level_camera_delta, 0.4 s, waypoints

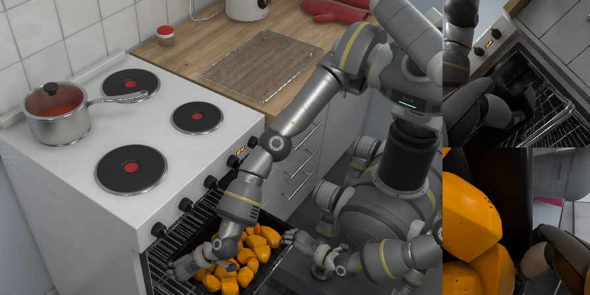R -134 1222 826, -47 69 56, -66 14 -73, 0, tips 13 32 104, 18 42 105, 4 41 103, -10 48 102, -22 41 91. L 203 1224 936, -58 68 45, 54 74 -41, 0, tips 13 -36 104, 15 -49 104, 3 -46 105, -10 -48 102, -24 -55 92. Camera 1817, 0 67 75, 100 0 0

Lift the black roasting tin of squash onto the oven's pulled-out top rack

R499510505500499501500t501529485i498485493m501486490r501493498l500500500 L501508504500499501500t498469482i501513494m501510494r501505498l500503500
